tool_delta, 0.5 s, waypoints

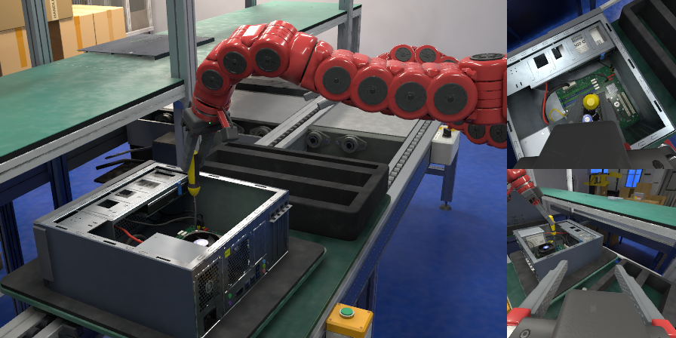R 144 391 1376, -91 32 -28, -28 4 96, 80. L -127 436 1092, -29 89 36, 79 1 62, 23. Camera 1518, -1 38 92, 100 1 0

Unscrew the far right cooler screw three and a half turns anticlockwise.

R500500501 L499499510536497426477
